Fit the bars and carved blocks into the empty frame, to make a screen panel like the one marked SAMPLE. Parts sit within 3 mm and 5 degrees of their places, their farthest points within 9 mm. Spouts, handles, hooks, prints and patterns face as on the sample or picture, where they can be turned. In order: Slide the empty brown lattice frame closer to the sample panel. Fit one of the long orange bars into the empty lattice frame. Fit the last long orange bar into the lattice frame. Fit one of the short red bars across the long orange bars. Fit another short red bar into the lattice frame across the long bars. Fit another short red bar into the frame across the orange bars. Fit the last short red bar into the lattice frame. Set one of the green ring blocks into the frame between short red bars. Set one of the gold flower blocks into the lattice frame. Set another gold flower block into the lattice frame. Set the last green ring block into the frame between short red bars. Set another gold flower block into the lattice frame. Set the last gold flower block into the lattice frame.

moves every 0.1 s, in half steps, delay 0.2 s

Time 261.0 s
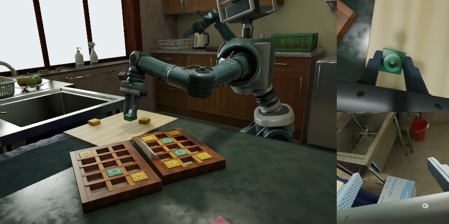C518 R523513674414551509517511598110e614535704 L457581489478595477429500570036e525543453

L484500392498520501500
L484500392498520501500
L486500393500520500500
L484498394500520500500
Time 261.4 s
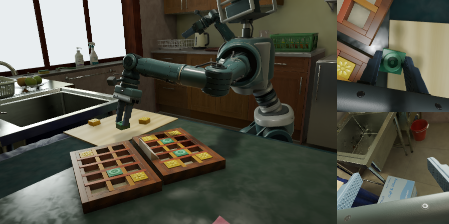C518 R523513674414551509517511598110e614535703 L453581465475595481439500580036e536540447

L484498394498518501500
L484502394498518501500
L485504401498518501500
L487510413498516501500
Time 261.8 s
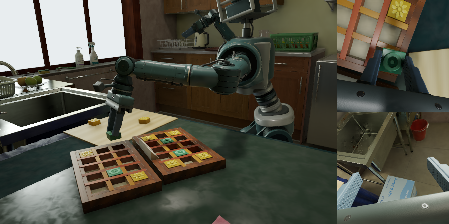C518 R523513674414551509517511598110e614535703 L450581445473595484450500586036e539539446

L492518442498512501500
L496524469
L497516488500502500500
L499506498
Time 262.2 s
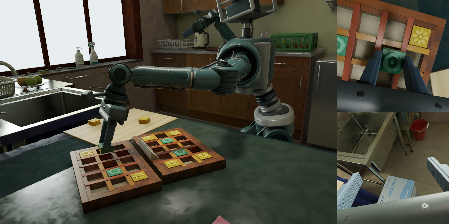C518 R523513674414551509517511598110e614535703 L447585428471595486459500591036e538539446

hold
hold
hold
L501504502
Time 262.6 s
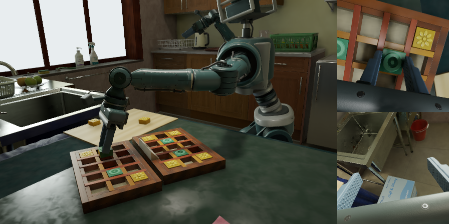C518 R523513674414551509517511598110e614535704 L447586428471595487459500591036e538539446

L501508502500502500500
L501512502
L501510502
L500510500
L500510500
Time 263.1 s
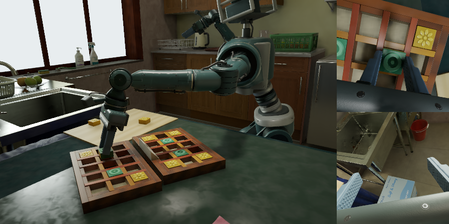C518 R523513674414551509517511598110e614535704 L447587428470595487460500592036e538539446

L500512500
L500512500
L500516500
L500520500499500498500
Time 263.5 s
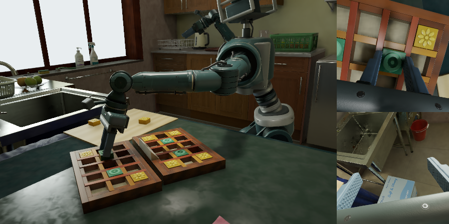C518 R523513674414551509517511598110e614535704 L447589428470595487460500592036e538539446

L500522500
L500526500
L500530500
L500532500
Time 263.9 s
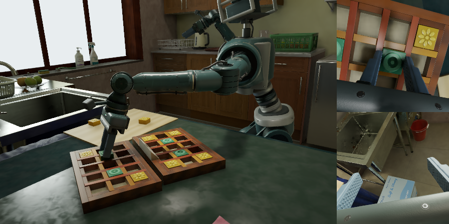C518 R523513674414551509517511598110e614535703 L447589428469594486460500591036e539539446

L500530500
hold
hold
L501520502501500497510
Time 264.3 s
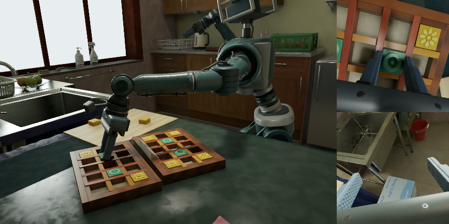C518 R523513674414551509517511598110e614535703 L447591428469594486460500591036e539540446

L500512500501500497506
L501502502
L496492506
L497484504
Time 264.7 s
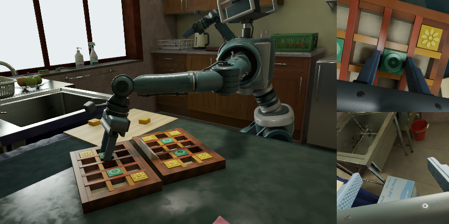C518 R523513674414551509517511598110e614535704 L448591428469594486459500591043e539540446

L496482497
L495486498
hold
hold
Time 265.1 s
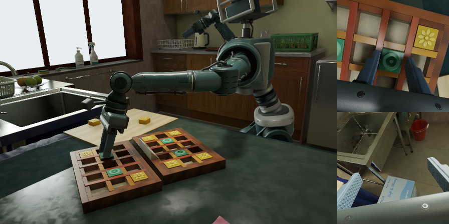C518 R523513674414551509517511598110e614535704 L447588428470594487460500591042e538540446

hold
L499500498502500499474
hold
L500500500500500500500
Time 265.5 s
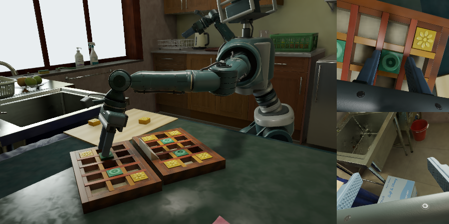C518 R523513674414551509517511598110e614535704 L446588428470595487460500591042e537540446

hold
hold
hold
L500504500
